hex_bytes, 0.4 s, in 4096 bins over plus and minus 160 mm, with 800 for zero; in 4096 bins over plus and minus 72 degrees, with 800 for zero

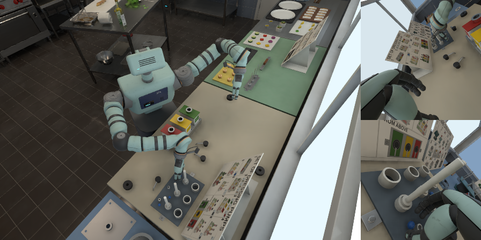R -66 987 444, 0 100 0, -35 0 -94, 30, tips 13 18 104, 20 61 105, 6 61 105. L 246 769 807, 0 100 0, 15 0 99, 46, tips 13 -10 104, 20 -68 106, 5 -68 105. Base. Camera 1019, -5 77 64, 100 7 0

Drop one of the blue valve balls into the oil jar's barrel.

7FA7FC87C800800800C297FB83A7F87F87E48008007E27FA8008008008008008006E3800800800800800800800800800800800800
